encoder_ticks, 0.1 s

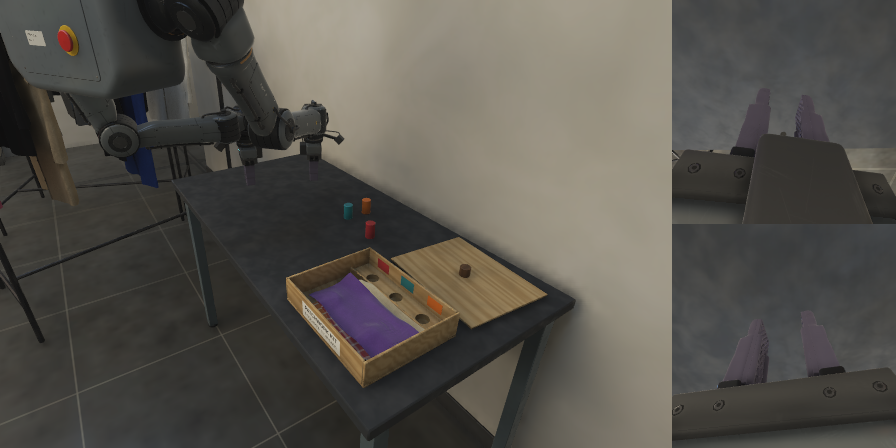R joints 32 -4 -8 55 -23 -83 -90, 594 -124 865, 4 4 -100, -84 -53 -5, 34. L joints 13 -3 -39 83 35 -95 -42, 450 39 868, 4 4 -100, -70 -71 -5, 28. Torso joints 555. Base. Camera -553 -801 1402, 78 40 -48, 46 -89 1
2407,2002,1954,2671,1782,1100,1025,34,2196,2017,1610,2989,2448,967,1575,28,555,0,0,2048

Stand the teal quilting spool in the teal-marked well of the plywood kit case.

2391,2004,1956,2694,1828,1088,1087,35,2196,2017,1609,2989,2448,967,1576,28,555,0,0,2048
